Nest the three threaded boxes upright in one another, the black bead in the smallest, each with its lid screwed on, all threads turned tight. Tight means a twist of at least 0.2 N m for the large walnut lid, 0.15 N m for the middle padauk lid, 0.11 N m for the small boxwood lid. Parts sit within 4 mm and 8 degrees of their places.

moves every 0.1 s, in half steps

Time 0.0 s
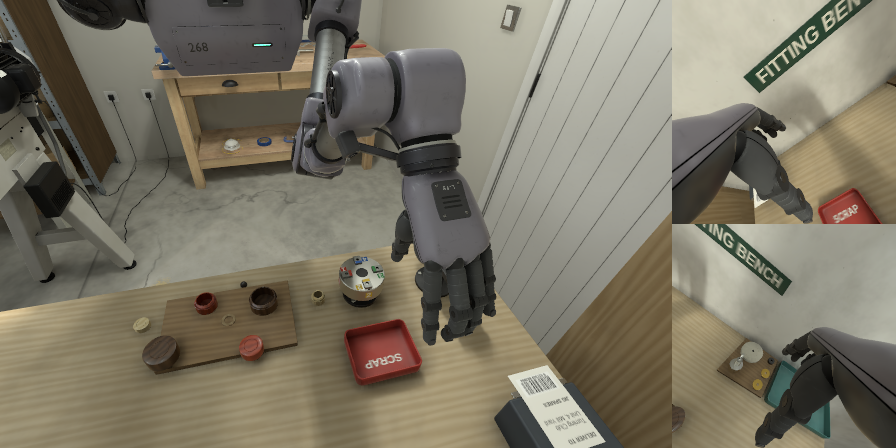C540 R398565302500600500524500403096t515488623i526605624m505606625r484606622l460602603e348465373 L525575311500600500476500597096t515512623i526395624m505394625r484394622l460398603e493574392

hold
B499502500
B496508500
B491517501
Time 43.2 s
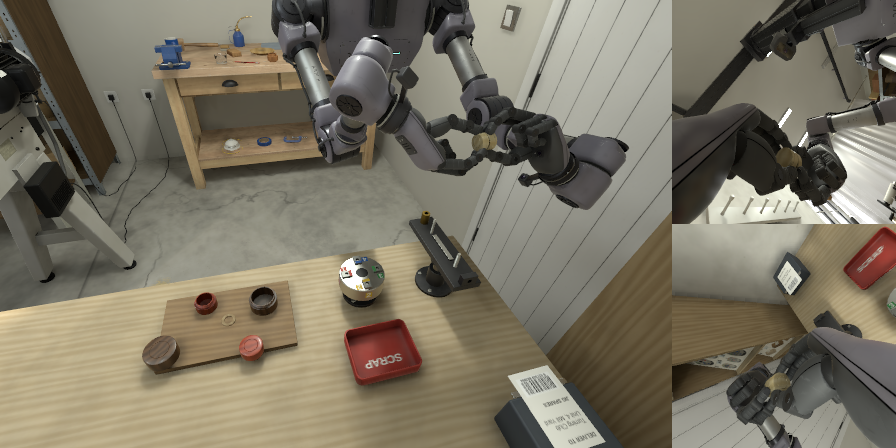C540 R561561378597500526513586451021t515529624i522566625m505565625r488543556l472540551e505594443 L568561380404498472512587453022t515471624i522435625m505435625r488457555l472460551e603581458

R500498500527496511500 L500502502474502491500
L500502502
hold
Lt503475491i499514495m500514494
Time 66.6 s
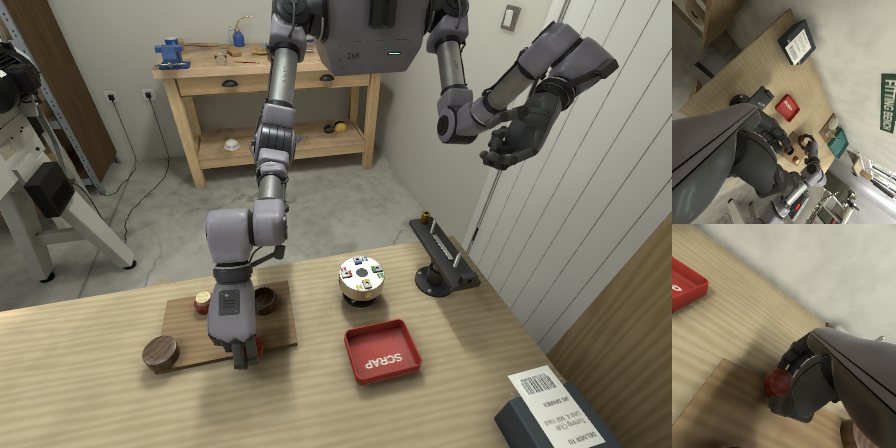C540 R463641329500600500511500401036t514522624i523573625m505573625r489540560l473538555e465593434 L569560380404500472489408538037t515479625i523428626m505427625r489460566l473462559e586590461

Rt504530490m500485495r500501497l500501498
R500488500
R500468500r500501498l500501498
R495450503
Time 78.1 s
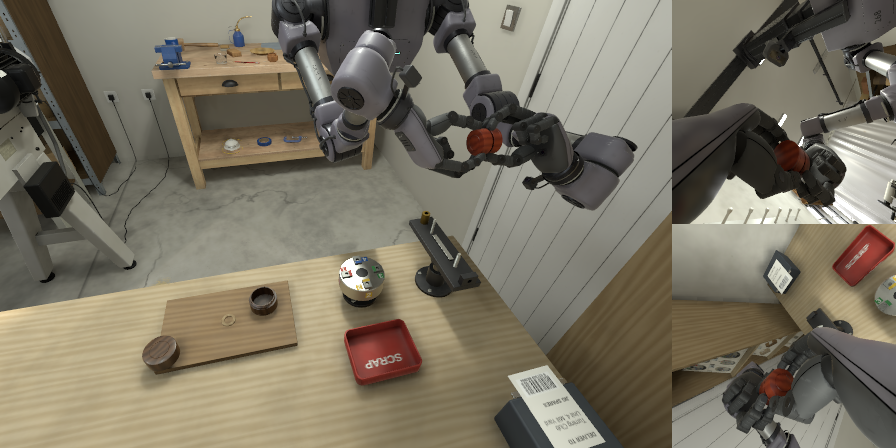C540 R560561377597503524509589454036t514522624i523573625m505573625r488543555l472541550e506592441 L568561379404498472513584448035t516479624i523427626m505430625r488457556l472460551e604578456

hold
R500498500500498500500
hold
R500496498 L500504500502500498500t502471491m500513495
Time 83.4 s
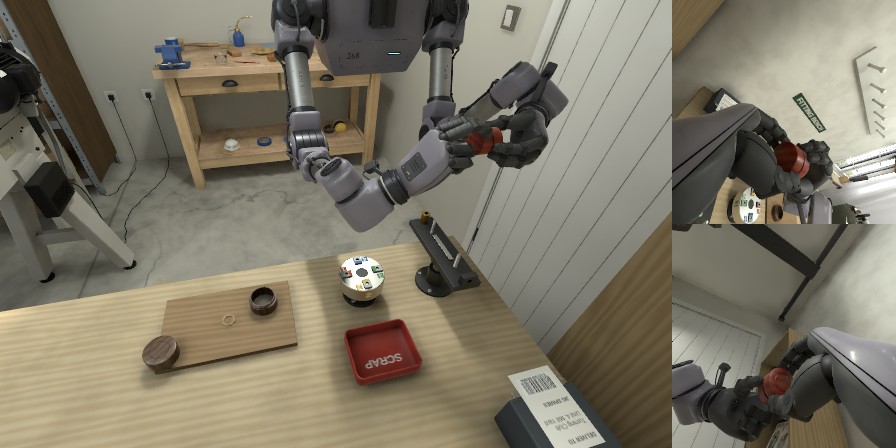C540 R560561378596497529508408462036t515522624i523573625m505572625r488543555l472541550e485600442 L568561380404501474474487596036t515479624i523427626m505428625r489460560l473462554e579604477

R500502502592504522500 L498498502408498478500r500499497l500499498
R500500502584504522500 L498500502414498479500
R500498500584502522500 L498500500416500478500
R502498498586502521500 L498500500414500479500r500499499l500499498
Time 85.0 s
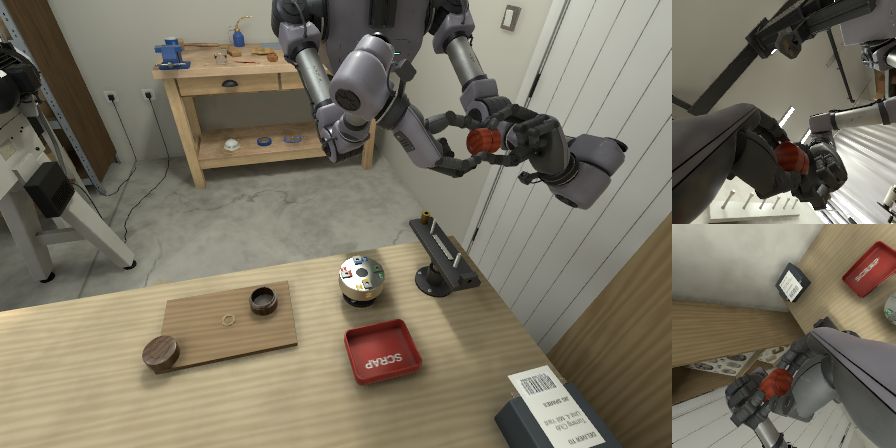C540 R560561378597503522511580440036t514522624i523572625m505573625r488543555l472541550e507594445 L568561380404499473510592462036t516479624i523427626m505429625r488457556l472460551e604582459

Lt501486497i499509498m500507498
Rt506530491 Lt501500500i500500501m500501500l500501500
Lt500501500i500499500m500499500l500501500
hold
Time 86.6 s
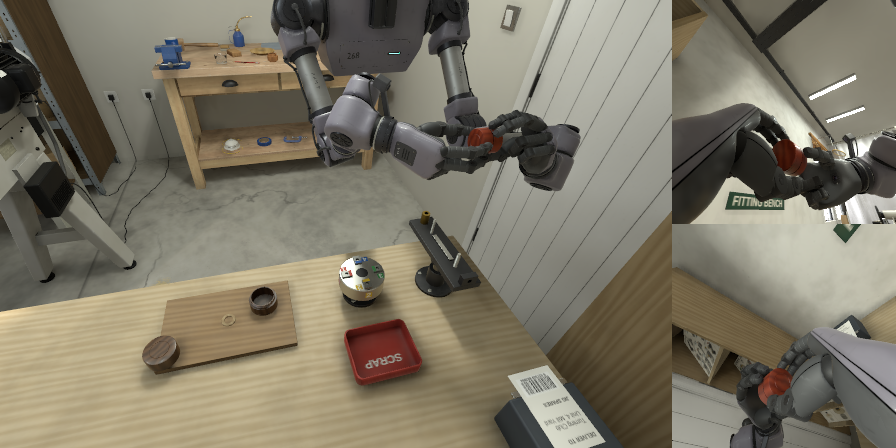C540 R561561378597500523523518404036t516521625i523572625m505572625r488543555l472541550e503605458 L568562380404501474492594533050t515486624i523421625m505421625r489460566l473462559e598601475

R498502500411502473500 L500498502591498527500
R498502498413502475500 L500496500587498525500
R500504498416500476500t502531490 L500494500584498524500
R499504496416500476500 L500494500584498524500
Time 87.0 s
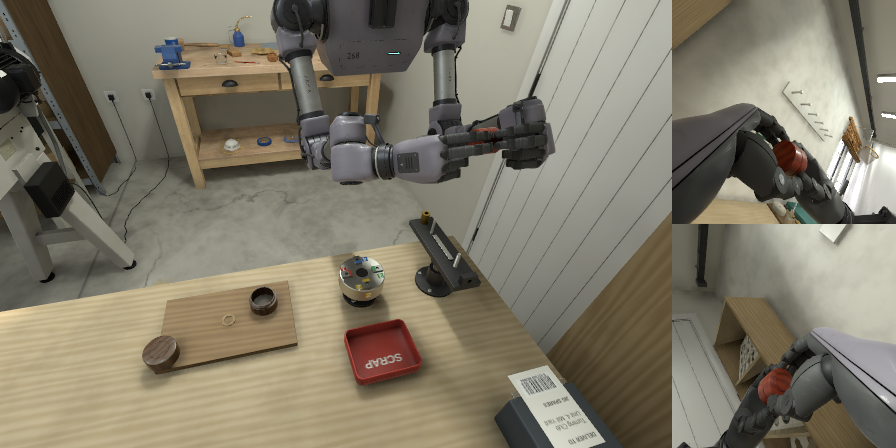C540 R561561378597497525519446418036t516521625i523572625m505572625r488543555l472541550e492609459 L568561380403500474477546586050t515486624i523421625m505421625r489460566l473462559e587608484

R499500496418500476500 L502496498582496522500
R497500496418500476500 L502498498584498522500
R497498496413500475500 L502496498589500525500
R497498496405500472500 L501496496595500526500
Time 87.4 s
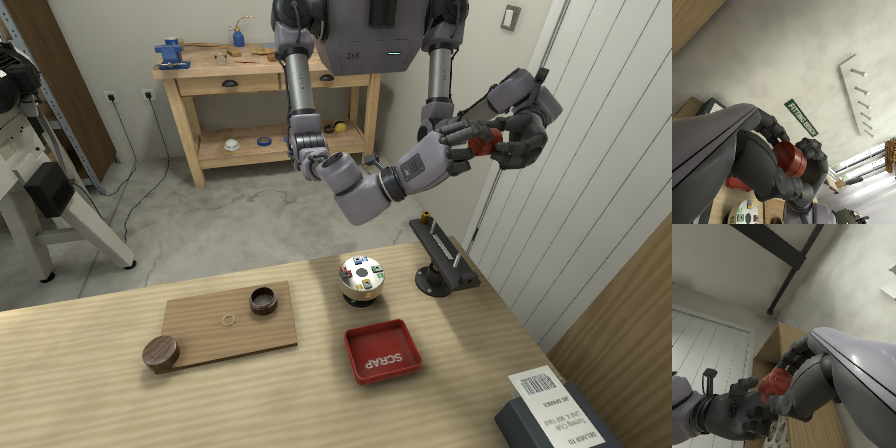C540 R561562378596496527505406466036t515521625i523572625m505572625r488543555l472541550e485603446 L568561380404499473474481595050t515486624i523421625m505421625r489460566l473462559e579606479

R499496496398498471500 L501498496599500525500
R499496496394498470500 L500498498606500528500
R500496498398498471500 L502498498601500527500
R500496500414498477500 L502500498584502522500
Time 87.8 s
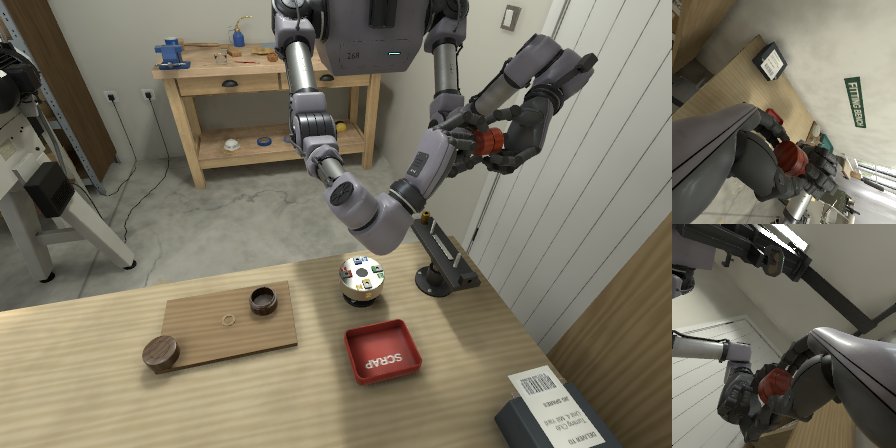C540 R561561377595495530484409538036t515521625i523572625m505572625r488543555l472541550e490581426 L568561379404499472484419556050t515486624i523421625m505421625r489460566l473462559e581596466

R500498502436498484500 L500500500562502516500
R498498502466496493500 L500500500532502508500
hold
hold
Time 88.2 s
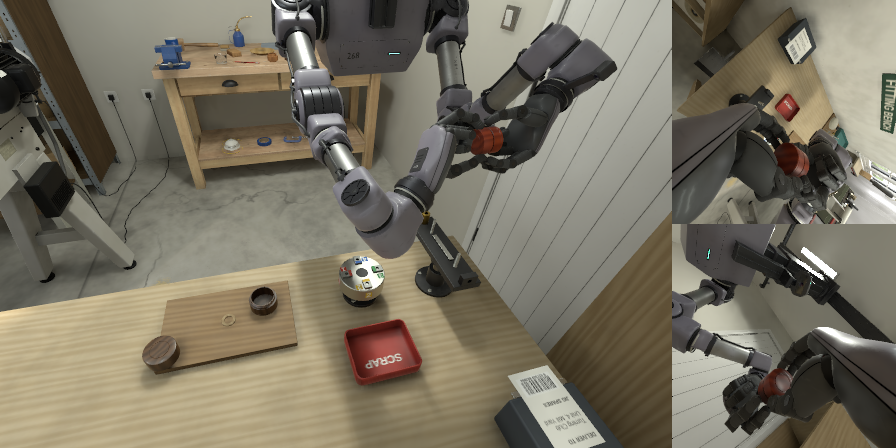C540 R560561377595496532478420556036t515521625i523572625m505572625r488543555l472541550e493564417 L568561379404499472490408538050t515486624i523421625m505421625r489460566l473462559e585590462

hold
R500498500
hold
hold
L502500500t500497500i500503500m500503500
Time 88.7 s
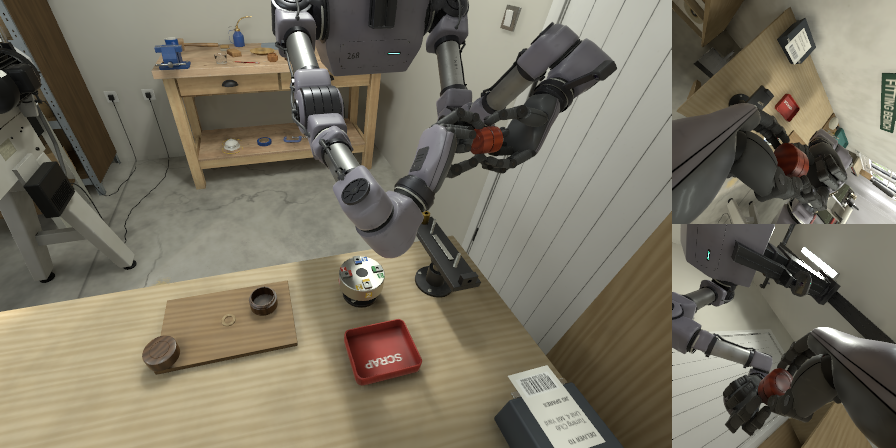C540 R560561377595497532478420556036t515521625i523572625m505572625r488543555l472541550e493564417 L568561379404499472490408538050t515486624i523421625m505421625r489460566l473462559e585590461

L504500501t500494500i499506500m500506500
L502500502t500491500i499509500m500509500
L498502500t500489500i499510500m500511500
L498502498t500502500i500505500m500511500
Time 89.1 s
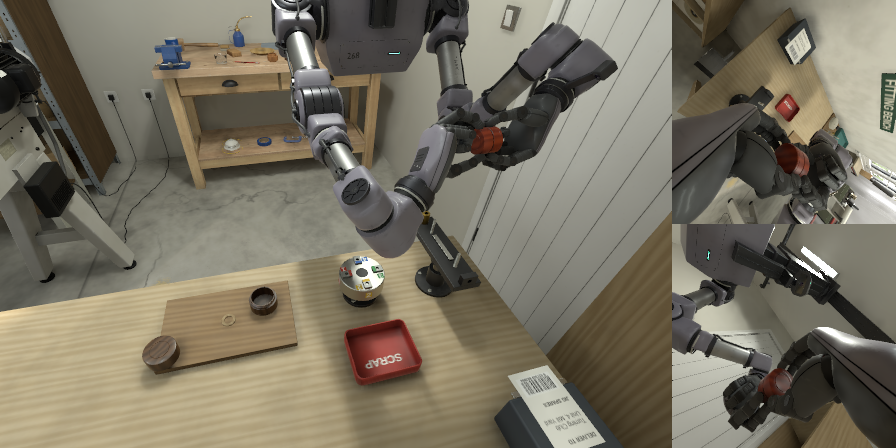C540 R560561377595497532478420556036t515521625i523572625m505572625r488543555l472541550e493564417 L569561380404499472490408538039t515482625i523428626m505429626r489460566l473462559e586590462

R500498500505502503500 L498500498496500499500t501488498i500504499m500504498r500500499l500500499
R502500500531502510500 L498498500470500492500t502475494i499508498m500507496r500500497l500500497
R500504502560500516500 L498500502442500483500t503464489i499512496m500510494
R498504502586500521500 L499502504416500476500t502468490i499514496m500513495r500500497
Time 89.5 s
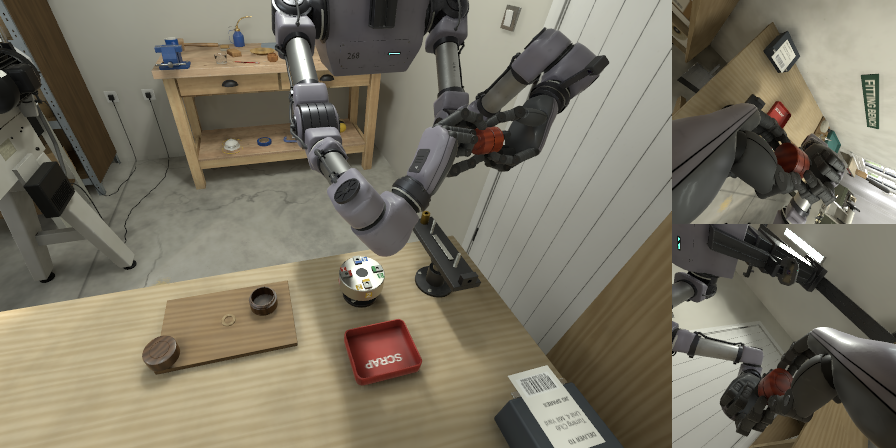C540 R561561377595498531485409538036t515522624i523572625m505572625r488543555l472541550e491577423 L569561379404500473484419557036t515479624i523427625m505429625r489460564l473462557e583594465

R498502502601500525500 L498500502399500473500t502468490i499518495m500516494r500500497l500500498
R498502502608502527500 L498502502394500472500m500517494l500500498
R499502504606502528500 L497502505394498472500r500500497l500500498
R500500502597502523500 L498500502403498475500l500499498
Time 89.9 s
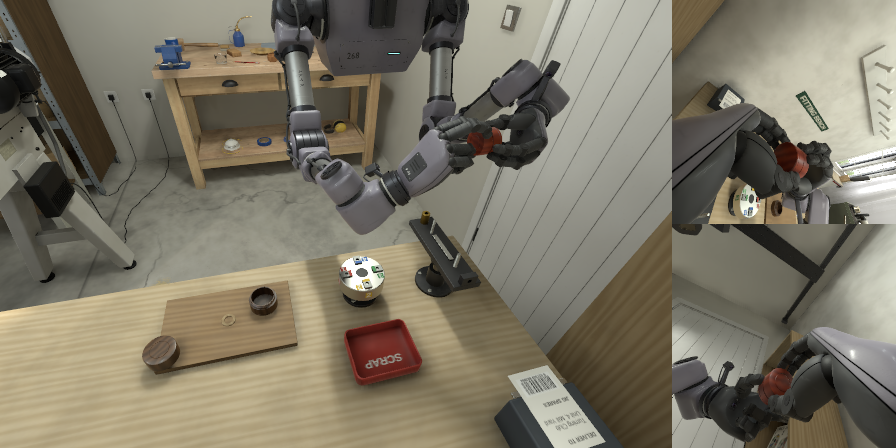C540 R560561378596497529507406466036t515522624i523572625m505572625r488543555l472541550e485601443 L568561380404501473474482595036t515479624i523427625m505428625r489460560l473462555e579605478

R500500502590502523500 L498500502408498478500t503469490r500499497l500499498
R500500502584504520500 L500500502416500480500
R500498500584504522500 L498502502414500480500r500499498l500499498
R500498500586502521500 L498502500414500479500
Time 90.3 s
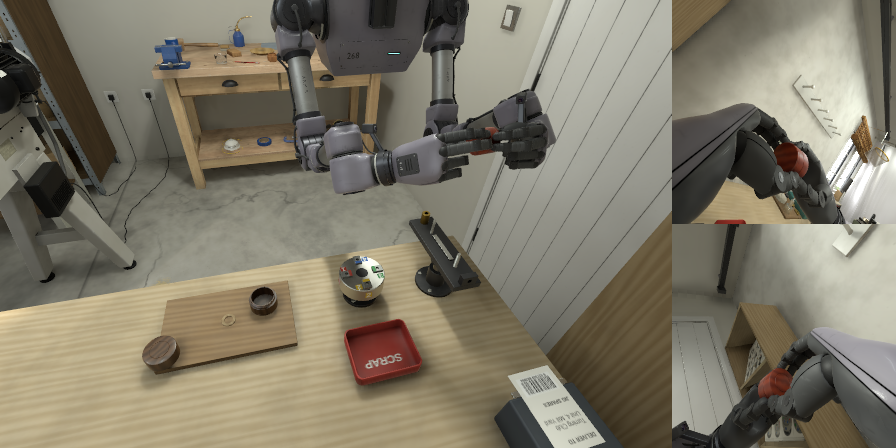C540 R560561378597496525520447417036t515521624i523572625m505572625r488543555l472541550e490609458 L568561380404500473477547585036t514478624i523427625m505428625r488459557l473461553e586608484

R502498498586502523500 L500502500414500479500
R502496498586502523500 L500502500414500477500r500499499l500499499
R502496500587500525500 L502502500414500477500
R502496500580500523500t506531490 L502502500418500480500
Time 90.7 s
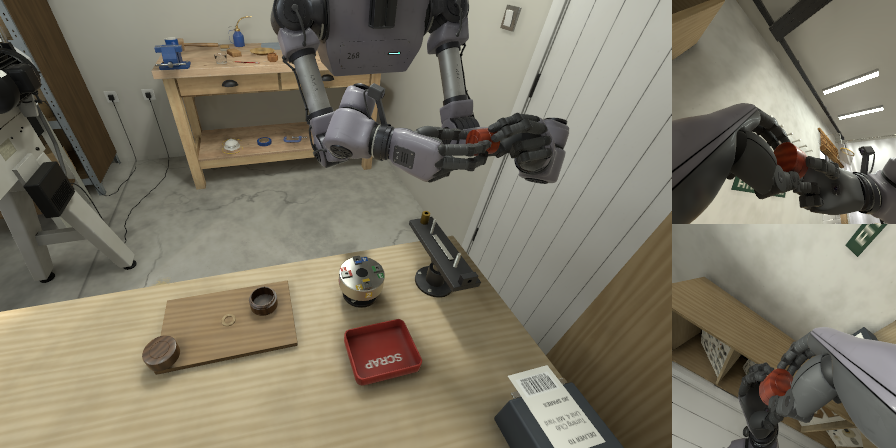C540 R560561378597498523523510403036t514521624i523572625m505572625r488543555l472541550e501607460 L568561380404501473489591540036t514479624i523427625m505428625r488458556l472460551e597603478

R502496498572500522500 L502502500425500482500
R502496500558500517500 L502502500440500484500
R502498500544500514500 L502502500456502486500
R500500500524498507500 L500502502478502492500
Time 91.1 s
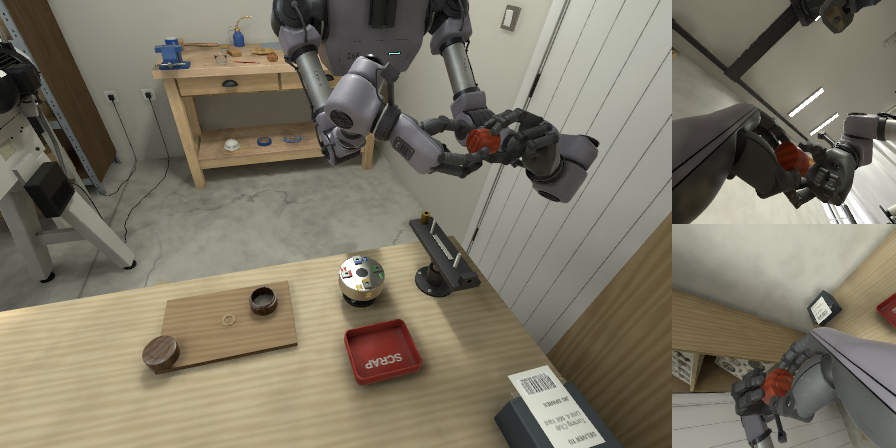C540 R560561378598501522518553417036t512522624i523572625m505573625r488543555l472541550e506601453 L568561380404499472500600497036t517479624i523427625m505429625r488458556l472460551e601593468

hold
L498502502498500498500
Rt509530490
Lt498469490m500515495r500499500
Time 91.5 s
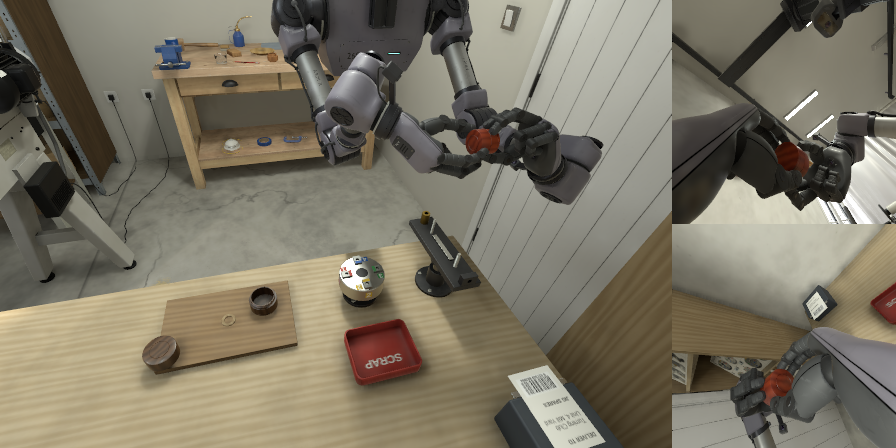C540 R560561378597501523518555419036t512522624i523572625m505573625r488543555l472541550e506600452 L568561380404499472501600493035t518479624i523427625m505430625r488458556l472460551e602593467

hold
R500498500504500501500t510531490m499486496 L500502500496500499500
R500498500509500502500 L500502500493500497500
L500500500493500497500
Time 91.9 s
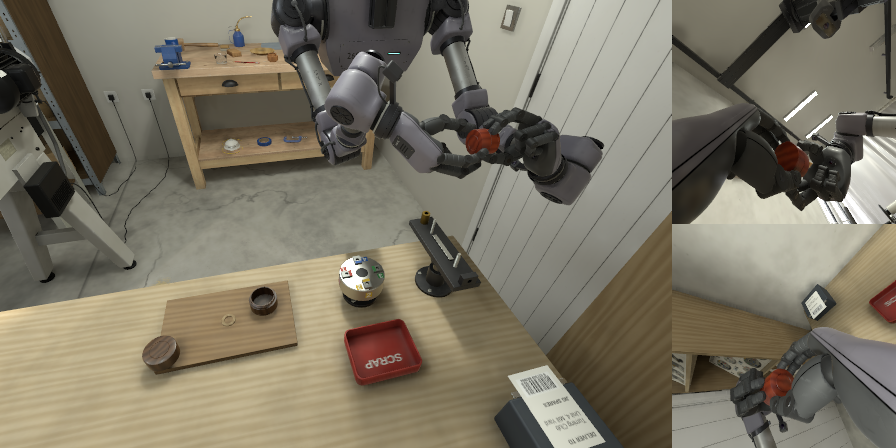C540 R560561378597501523518557420036t513522624i523572625m505573625r488543555l472541550e506600451 L568561380404499472502600492036t517479624i523427625m505429625r488457556l472460551e602592467

hold
hold
R502498498504500501500t510531490m499485496 L500502500496500499500
R502498498509500502500 L500502500493500497500
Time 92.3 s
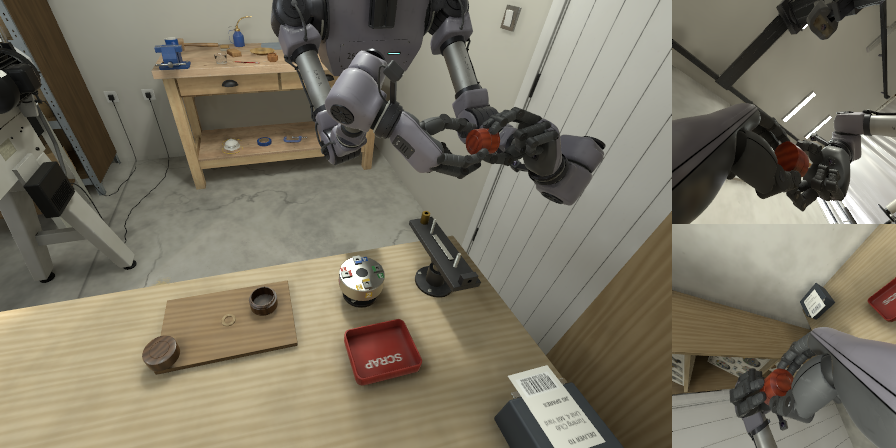C540 R560561378597501523518559421036t513522624i523572625m505573625r488543555l472541550e506599451 L568561380404499472502599490036t517479624i523427625m505429625r488457556l472460551e602592466

R500498500 L500500500493502497500t498469490
hold
R500500500 L500500500
Rt505529491m499484495
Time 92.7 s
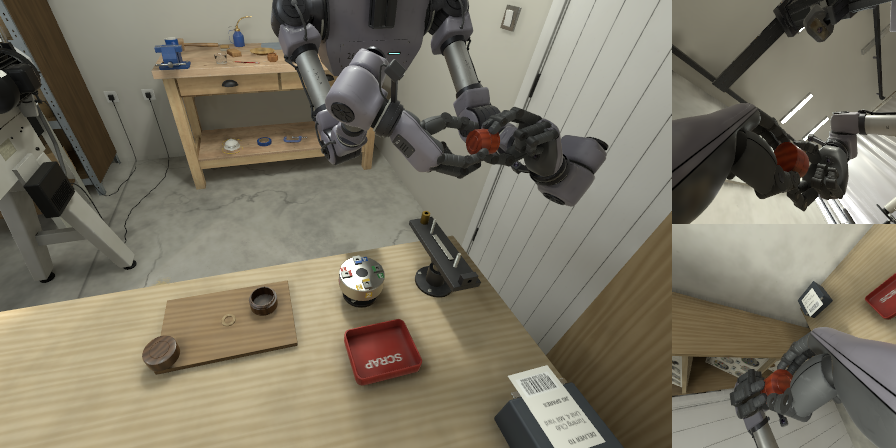C540 R560561378597501523517561422035t517523624i523572625m505574626r488543555l472541550e506599450 L568562380404500473503599488036t515479624i523427625m505429625r488457556l472460551e602591465

hold
hold
Lt499484496i499509498m500508497
Lt501500500i500501500m500501500
Lt500501500i500499500m500499500
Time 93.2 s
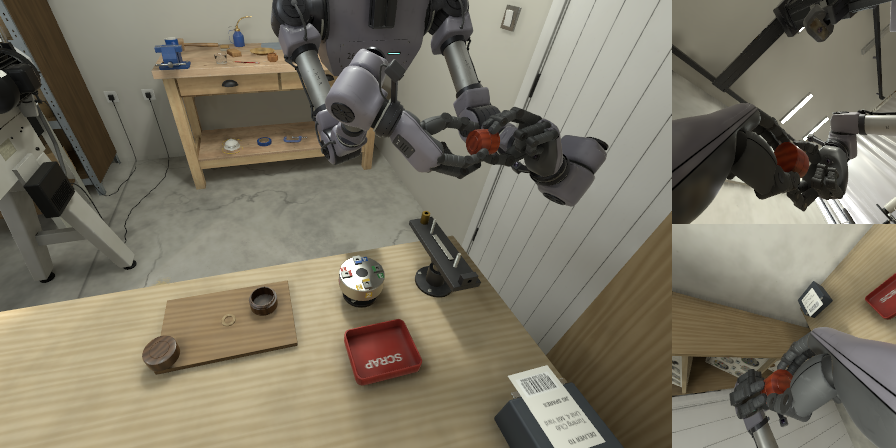C540 R560561378597502523517561422035t518523624i523571625m505574626r488543555l472541550e506599450 L568562380404500473503599488037t515480624i523426625m505428625r488457556l472460551e602591465

Rt503529491i499485496m499484495
Lt499500500i500499500m500499500
Rt500525492i499487496m499486495 Lt499501500m500499500
Rt500519495i500490498m499489497 Lt500505500i500496500m500495500
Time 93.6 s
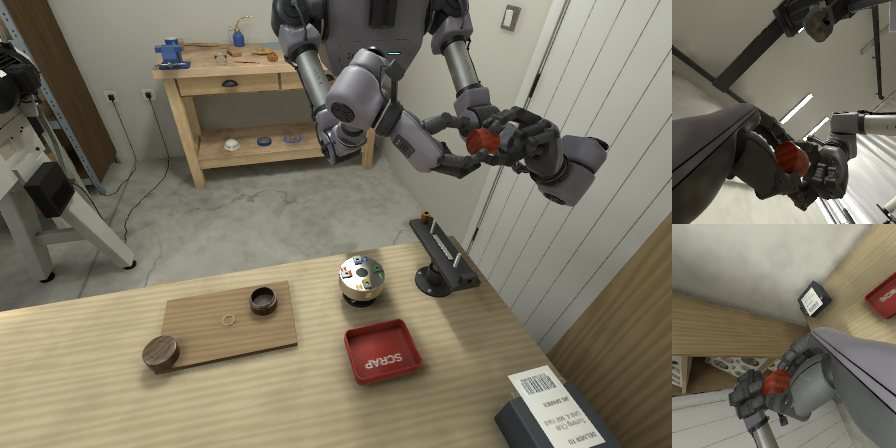C540 R560561378597501523517561423035t519523624i523571625m505573626r488543555l472541550e506599450 L568562380404500473503599487041t515481624i523424625m505426626r488457556l472460551e602590465

Rt500520495i500490498m499489497 Lt500506500i501493500m500493500r500502504l500501504
Rt500520495i500490498m499490497 Lt500504500i501494500m500495499r500503506l501503505
Ri500490498m499489497 Lt500501500i500498500m500498500r500503507l501502506
R487500496 Li500502500m500501500r500501506l500501504
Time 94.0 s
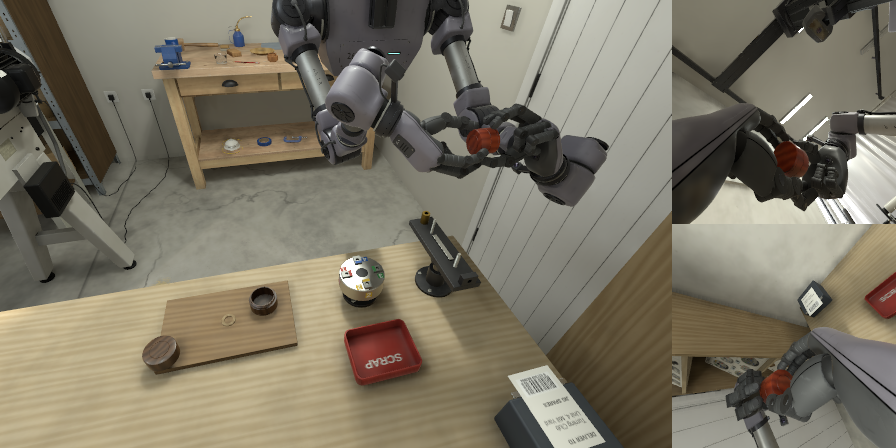C540 R560561378597501523517561423035t518522624i523571625m505573626r488543555l472541550e506599450 L568562380404500473503599487052t515486624i524418625m505420625r489460561l473462555e602590465

R461500489 Li500503500l500500503
R434512478497502505500 Ll500500502
R418532466491506516500t500521495i500490498m499489497 Lr500500501
R414556458485508527500 L500500500502500502500
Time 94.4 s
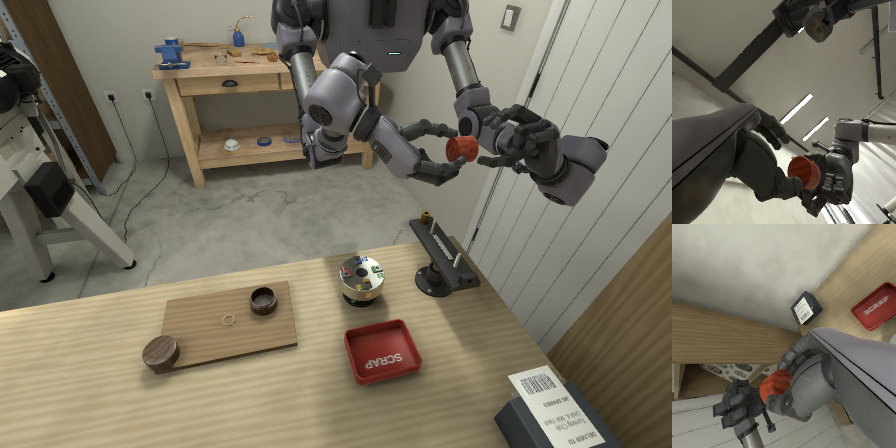C540 R548564373598507521512559420035t517522624i523571625m505573626r488543555l472541550e492601446 L568562380404500473503599487050t515486624i523421625m505421626r489460565l473462559e602590465

R419574453479510537500 L502500502509500502500
R420586455476512544500t500524493i500489497m499488496 L504500501517500505500
R418586459475510548500t501527492i500488497m499486495 L502500502528500507500
R413582464477508549500t502530490i500486496m499484494 L500500500539500511500
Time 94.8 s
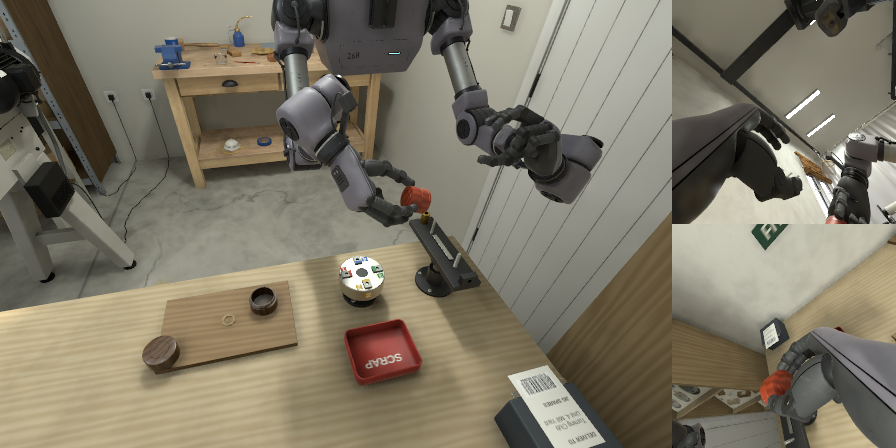C540 R533580364593534511493548412035t515522624i523571625m505573626r488543555l472541550e481603446 L569561380404500473501600496050t515486624i523421625m505421626r489460566l473462559e602594468

R410580469480504551500i500487497 L500500500550498514500
R403578475482502555500i500487497 L500500500562498516500
R400574479485502556500i500487497 L498500502571500518500
R397568484487500556500 L498498500578500521500
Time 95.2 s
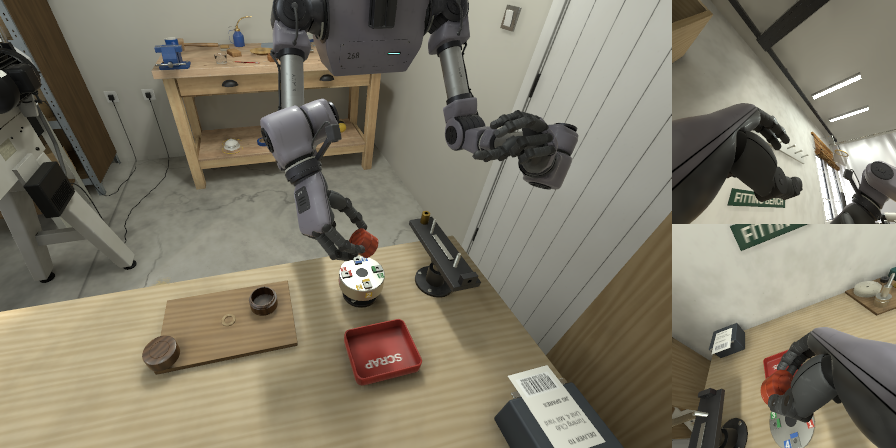C540 R512598357574567502477528407035t515522624i523571625m505574626r488543555l472541550e474605448 L569562380404501473491593536050t515486624i523421625m505421626r489460566l473462559e598603478

R396562488489496557500 L498498500582500524500
R393556493493494558500 L500496500587498525500
R396548499495494558500 L500496500586498523500
R394542501497494558500 L500496500589498525500
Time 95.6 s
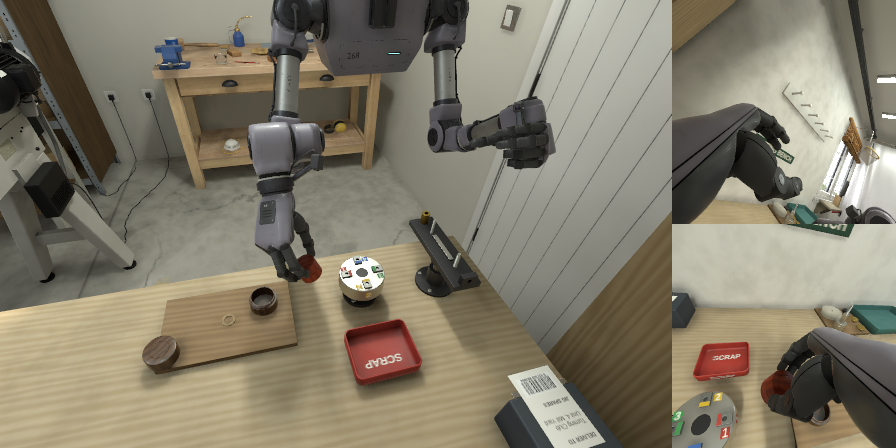C540 R485612355536593498472509404035t515523624i523571625m505574626r488543555l472541550e467606450 L569561380404500474476546586050t515486624i523421625m505421626r489460566l473462559e586609484

R395538505499492557500 L500498498593498524500
R405538505500492553500 L500498498597500525500
R442542504501496535500 L499498496595500526500
R476540503501498516500 L502498498593500524500
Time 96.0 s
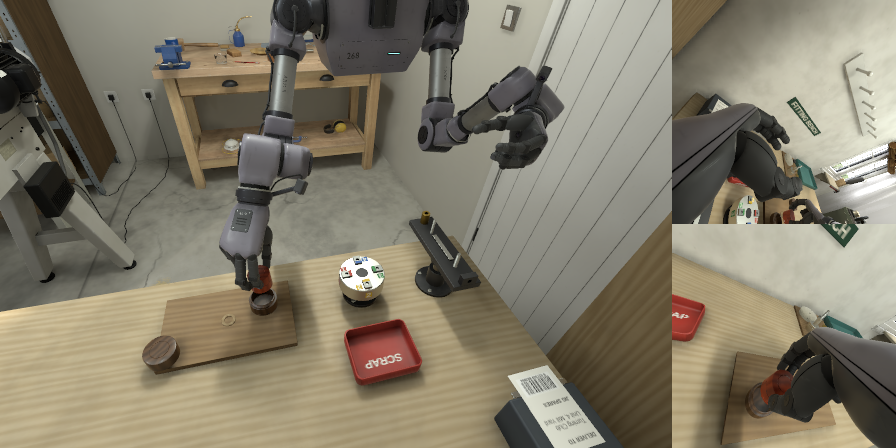C540 R465621355503600499475499403035t515523624i523571625m505574626r488543555l472541550e462607453 L568561380404499473474477594050t515486624i523421625m505421626r489460566l473462559e578605478

R496524501t502528491i500487496 L502498498586500521500
R500508500t501519495i500491498m499488496 L500500498577500519500
Ri500491498m499488496 L500498498569502517500
Rt501520495i500491498m499488496 L500500498560502514500
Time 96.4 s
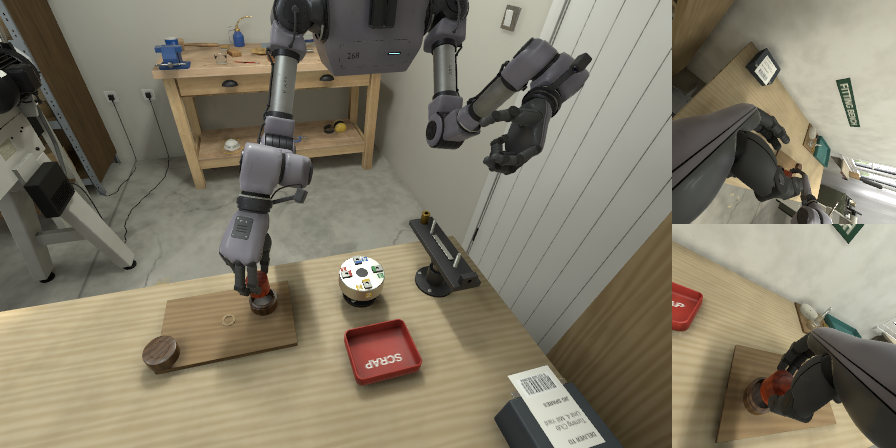C540 R464624355500600499476499403035t515522624i523571625m505573626r488543555l472541550e462608454 L569561380404499472482426564050t515486624i523421625m505421626r489460566l473462559e582596467

Ri500492498m499488496 L502500498549500512500
L500500498539500511500
L500500500526502507500
L500500500515502503500
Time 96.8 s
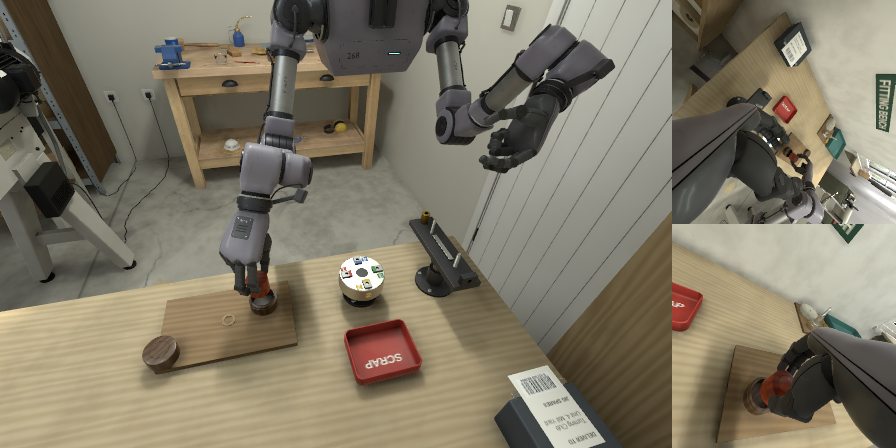C540 R464624355500600499476499403035t515521624i523571625m505573625r488543555l472541550e462608454 L569561380404499472489409540050t515486624i523421625m505421626r489460566l473462559e585591462

hold
hold
hold
R506512499500500502500
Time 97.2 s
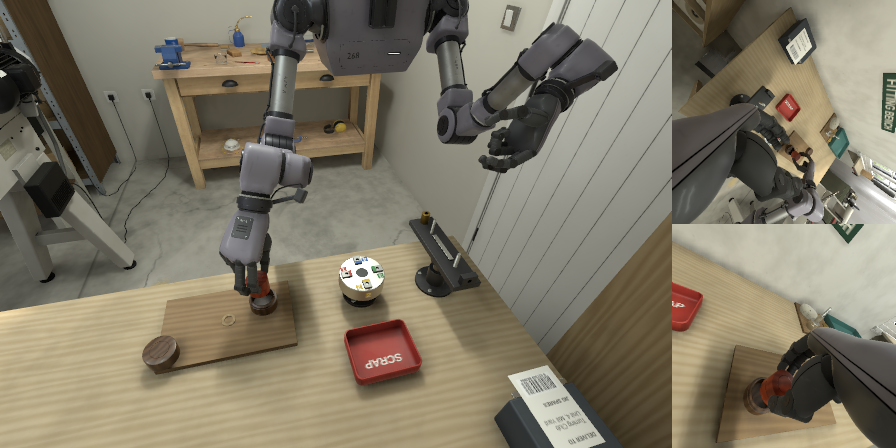C540 R464624355500600499476499403035t515521624i523571625m505573625r488543555l472541550e462608454 L569561380404500473490408538050t515486624i523421625m505421626r489460566l473462559e586590461

R510522498501500506500
R510524498
R504518499
R498514500
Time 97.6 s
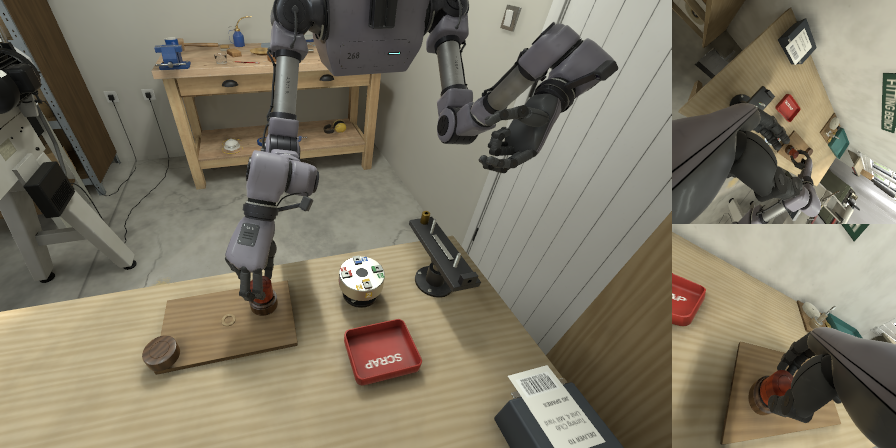C540 R466628355498600499476499403035t515521624i523571625m505573625r488543555l472541550e465609455 L569561380404500473489408538050t515486624i523421625m505421626r489460566l473462559e586590461

R498512500
R500506500
hold
hold
R500500500
